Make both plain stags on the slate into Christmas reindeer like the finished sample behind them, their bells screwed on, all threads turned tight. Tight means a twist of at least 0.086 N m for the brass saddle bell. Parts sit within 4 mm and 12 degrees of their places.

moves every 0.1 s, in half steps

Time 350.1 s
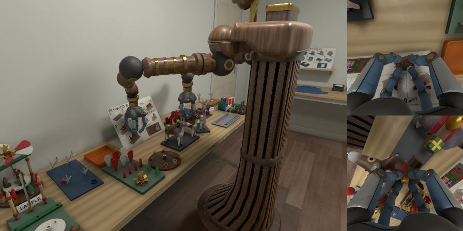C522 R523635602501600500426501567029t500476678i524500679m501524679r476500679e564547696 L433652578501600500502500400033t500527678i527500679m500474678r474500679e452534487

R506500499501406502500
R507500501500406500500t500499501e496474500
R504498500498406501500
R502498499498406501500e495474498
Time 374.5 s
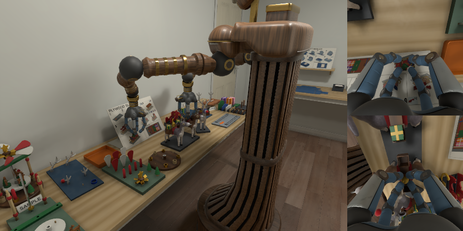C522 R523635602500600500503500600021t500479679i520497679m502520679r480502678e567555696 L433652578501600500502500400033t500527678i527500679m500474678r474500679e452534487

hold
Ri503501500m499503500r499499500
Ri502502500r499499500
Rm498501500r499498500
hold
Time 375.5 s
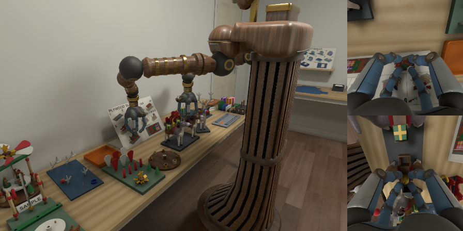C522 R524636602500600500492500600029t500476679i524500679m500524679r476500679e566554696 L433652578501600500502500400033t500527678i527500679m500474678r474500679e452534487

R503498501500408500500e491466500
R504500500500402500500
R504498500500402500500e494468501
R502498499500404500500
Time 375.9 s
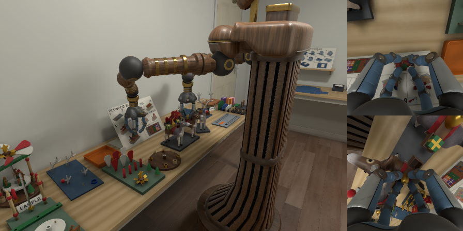C522 R523636602500600500428500569028t500477679i524500679m500524679r476500679e564547696 L433652578501600500502500400033t500527678i527500679m500474678r474500679e452534487

R504500498500402500500e490466498
R504500500500402500500
R504496500498404501500e497476499
R503498501500406500500
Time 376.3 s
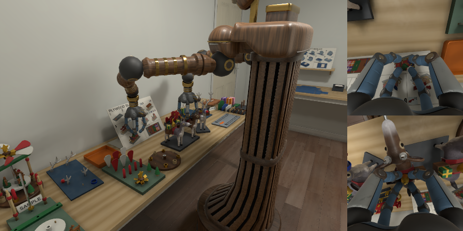C522 R524636602500600500400500502029t500476679i524500679m500524679r476500679e563540695 L433652578501600500502500400033t500527678i527500679m500474678r474500679e452534487

R503500501500408500500e494476496
R503500501500408500500
R502498499500408500500e494474496 Le497504503
R504498498500408500500
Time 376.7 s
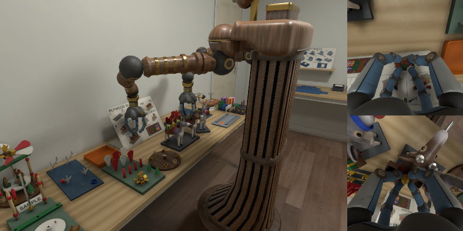C522 R524636602500600500423500436029t500476679i524500679m500524679r476500679e561535694 L433652578501600500502500400033t500527678i527500679m500474678r474500679e452534487

R503496501500430500500e497480497
R504498500500466500500
hold
hold
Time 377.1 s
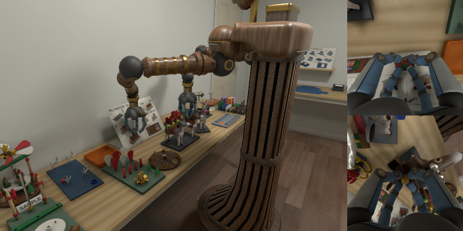C522 R524636602500600500448500415029t500476679i523500679m500524679r476500679e560532693 L433652578501600500502500400033t500527678i527500679m500474678r474500679e452534487

Rt500503500i498500500m500498500r503500500
Rt500505500i496500500m500495500r506500500
Rt500505500
Rt500506500i495500500m500495500r506500500
Rt500503500i495500500m500499500r501500499
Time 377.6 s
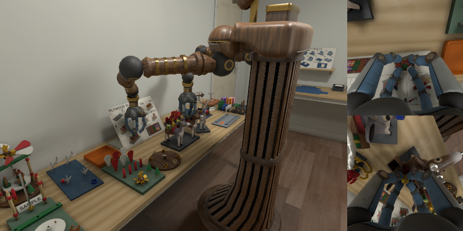C522 R524636602500600500447500415020t500481680i520500679m500520679r480500680e560532693 L433652578501600500502500400033t500527678i527500679m500474678r474500679e452534487

Rt500502499i499500499m500498499r503500498
Rt500504497i495500497m500493497r508500496
Rt500507495i491500494m500489494r513500494
Rt500506497i492500496m500490495r511500495
Rt500506497
hold
Rm499492496r509500495
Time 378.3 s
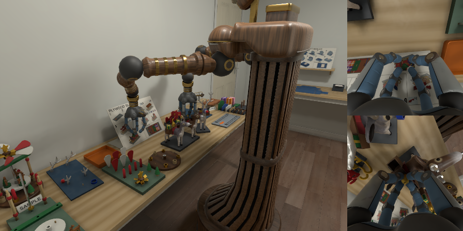C522 R524636602500600500447500415018t500481679i519500678m500519679r481500679e560532693 L433652578501600500502500400033t500527678i527500679m500474678r474500679e452534487

R503498501500506500500
R503498501500540500500
R503498501500576500500e505518506
R503498501501590502500t500507496i491501495m498490495r510499495
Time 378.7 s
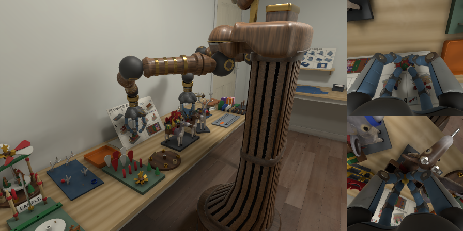C522 R524636602501600500425501434017t500482679i519499678m502519679r482502679e561534694 L433652578501600500502500400033t500527678i527500679m500474678r474500679e452534487

R503500501501592502500t500507496i490503494m497489494r511497495
R504500498498594501500t500508496i489505494m496488494r511496495e510530507
R502500499498594501500t500506497i490506495m494490495r508494496
R503500501500594500500i492506496e506524504
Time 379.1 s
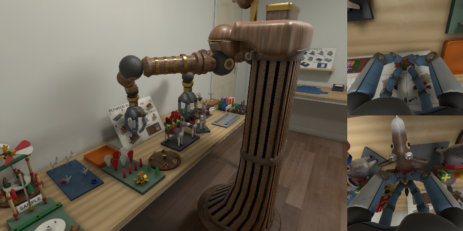C522 R523635602500600500400500508016t500482678i518498678m503518678r482503679e563540695 L433652578501600500502500400033t500527678i527500679m500474678r474500679e452533487

R504500500500594500500i493506497m493492496r508491496
R503502501500582500500t500507496i491506495m494491495r509493495
R503502501500546500500t500508496i490506495m493489494r511492494
Rm496490494
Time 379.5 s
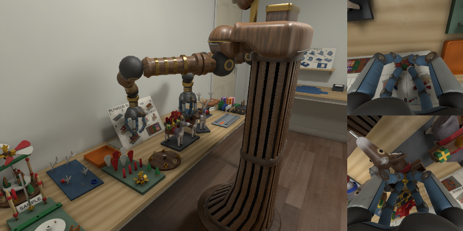C522 R523635602500600500415500553016t500482678i518500678m501518678r482500679e564545696 L433652578501600500502500400033t500527678i527500679m500474678r474500679e452534487

hold
Ri490503495
Rt500505498i493502497m497493497r507497497
Rt500501499i498501499m499498499r502499499
Rt500499500i501500500m500501500r499500500
Rt500499500i502500500m500501500r499500500
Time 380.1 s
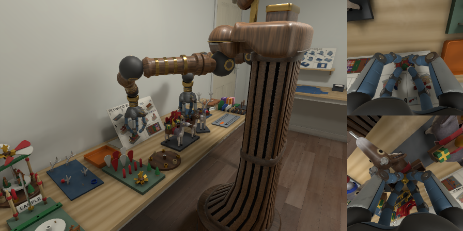C522 R523635602500600500415500553019t500481679i519500678m501519678r481500679e564545696 L433652578501600500502500400033t500527678i527500679m500474678r474500679e452534487

Rt500498500i502500500m500502500r498500500
Rt500497500i503500500m500503500r498500500
Rt500496500i503500500m500504500r497500500
Rt500498500m500502500
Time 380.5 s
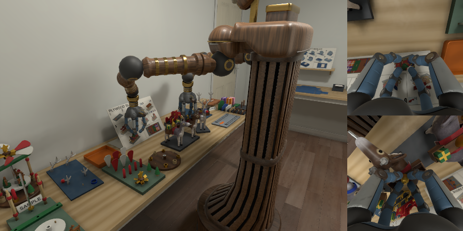C522 R523636602500600500415500553025t500478679i522500678m501522678r478500679e564545696 L433652578501600500502500400033t500527678i527500679m500474678r474500679e452534487

Rt500498500m500502500r497500500
hold
hold
hold
Rt500498500
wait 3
R507474501t500497501e502480504
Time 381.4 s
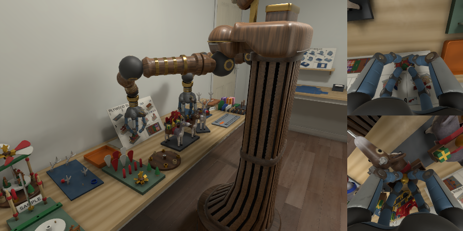C522 R523636602500600500415500553027t500477678i523500678m501523678r476500679e564545696 L433652578501600500502500400033t500527678i527500679m500474678r474500679e452534487

R505450506500502500500e506466508
R504438529501508502500t500499501e522462519
R502440554501512502500i501500501m499500501e542460534
R503460580500518500500t500501500m499501501e563470546
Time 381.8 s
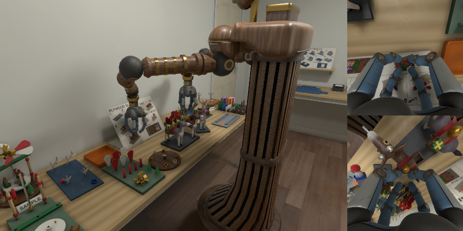C522 R524624608499600500418500557029t500475679i523500678m501523678r476500679e569537701 L433652578501600500502500400033t500527678i527500679m500474678r474500679e452534487

R502480598499522498500
R503494604500524500500
R503498604500524500500
R503500604502524499500e576494538
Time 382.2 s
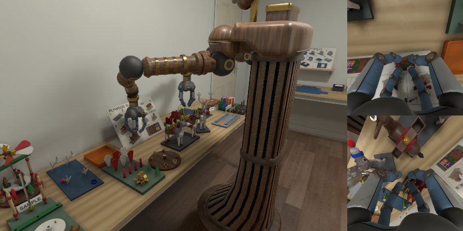C522 R524621628500600499428500569029t500475679i524500679m500524679r476500679e588535712 L433652578501600500502500400033t500527678i527500679m500474678r474500679e452534487

R503500604502524499500e570488530
R502498602502524499500e566492525
R502498602501524502500e567496522
R503498604501524502500e564500520
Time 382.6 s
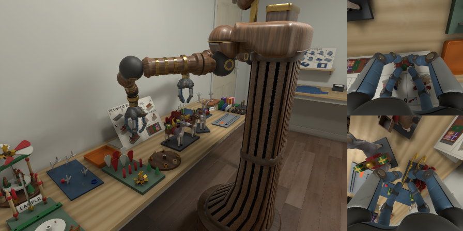C522 R523621654500600499443500582029t500475679i524500679m500524679r476500679e604533718 L433652578501600500502500400033t500527678i527500679m500474678r474500679e452534487

R504498606502524499500e557500514
R503500604502524499500e550500513
R502498602501524502500e545498508
R502498602501524502500e538498507
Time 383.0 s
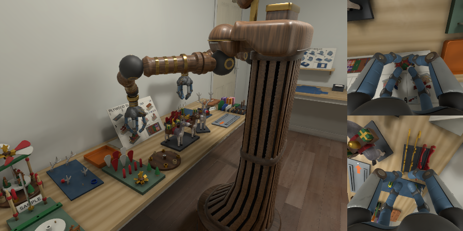C522 R523621674500600499458501591029t500475679i524500679m500524679r476500679e616532721 L433651578501600500502500400033t500527678i527500679m500474678r474500679e452533487

R504500601502524499500e531506506 Le497510503
R502496602503524501500e523500503
R502500602503524501500e523500503
R500498603501524502500e519502503
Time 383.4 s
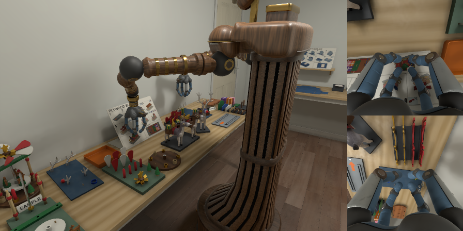C522 R523621700500600500477500597029t500475679i524500679m500524679r476500679e624532722 L433652578501600500502500400033t500527678i527500679m500474678r474500679e453534486

R502504602501524502500e512512501
R504520597503522501500e503516501
R504542586502520499500e493530499 Le496510506
R500564564502514499500e486544498
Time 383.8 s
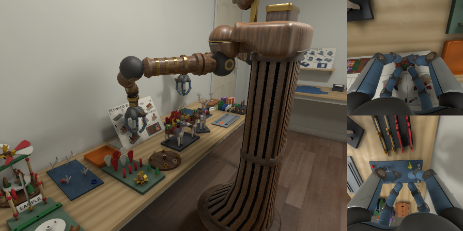C522 R523626722500600499495501600029t500475679i524500679m500524679r476500679e626536723 L433652578501600500502500400033t500527678i527500679m500474678r474500679e453534487

R499586538503508501500e485554496
R502596514503504501500e482552495
R501590502
R500572496
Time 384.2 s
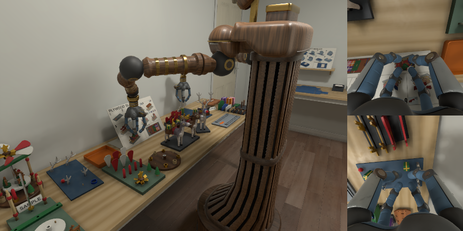C522 R523646727501600499499501600029t500476679i524500679m500524679r476500679e624547722 L433652578501600500502500400033t500527678i527500679m500474678r474500679e453534486

R503552497
R503528497
R501508497
hold
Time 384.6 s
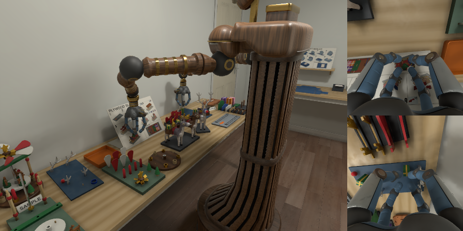C522 R523653727500600500499500600029t500476679i524500679m500524679r476500679e623552721 L433652578501600500502500400033t500527678i527500679m500474678r474500679e453534486

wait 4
R501500497
hold
hold
hold
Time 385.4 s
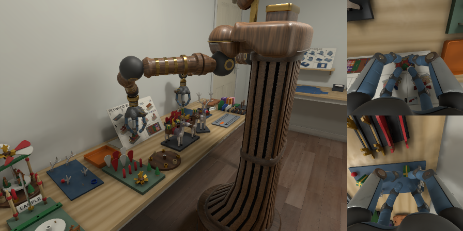C522 R523653727500600500499500600029t500476679i524500679m500524679r476500679e623552721 L433652578501600500502500400033t500527678i527500679m500474678r474500679e453534486

R500512500500502500500t500495500i506500500m500506500r494500500
R498528501501504502500t500493500i508500500m500508500r492500500e485516496
R498536501e482520495
R500534500e484522494
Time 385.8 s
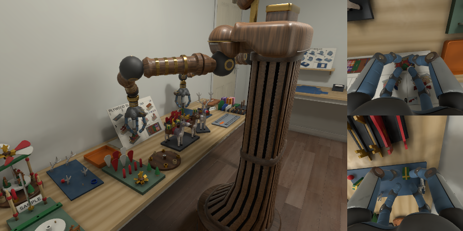C522 R522659727500600500500500600041t500469679i530500679m500530679r470500679e622554720 L433652578501600500502500400033t500527678i527500679m500474678r474500679e453534486

R502526499
R504518498
R504510498500500500500
R502504499
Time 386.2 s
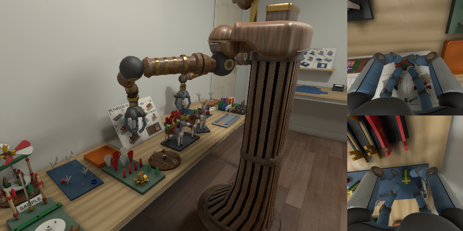C522 R523663727500600500500500600044t500469679i532500679m500532679r468500679e621557720 L433652578501600500502500400033t500527678i527500679m500474678r474500679e453534486

hold
hold
hold
R501498502500490500500
R497500503500482500500
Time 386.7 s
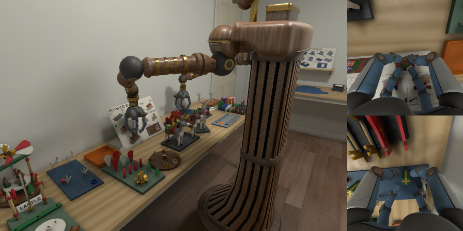C522 R522664727500600500497500600044t500469679i532500679m500532679r468500679e621557720 L433652578501600500502500400033t500527678i527500679m500474678r474500679e453534487

R499500503498488501500
hold
R502498499
hold
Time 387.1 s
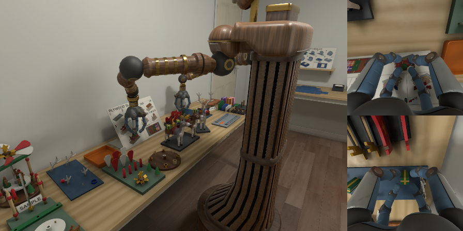C522 R522664728500600499492501600044t500469679i532500679m500532679r468500679e621558719 L433652578501600500502500400033t500527678i527500679m500474678r474500679e453534487

hold
Rt500504500i496500500m500496500r504500500
Rt500505500i495500500m500495500r505500500
Rt500505500i495500500m500495500r505500500
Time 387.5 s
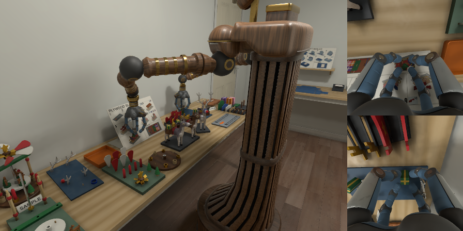C522 R522664728500600499492501600037t500473679i528500679m500529679r471500679e620558719 L433652578501600500502500400033t500527678i527500679m500474678r474500679e453534487

Rt500505500i494500500m500494500r506500500
Rt500505500i494500500m500494500r506500500
Rt500505500i494500500m500494500r506500500
Rt500502499i497500498m500496498r503500498
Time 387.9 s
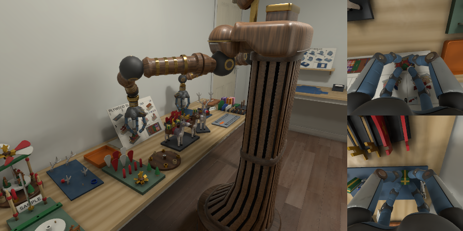C522 R522664727500600499492501600031t500475680i525500680m500525680r475500680e620557719 L433652578501600500502500400033t500527678i527500679m500474678r474500679e453534487

Rt500505496i492500495m500492495r508500495
R502494499t500506496m500491495r509500495
R502470499
R502444499t500505498e501466506
R502418499m500492496e500450509
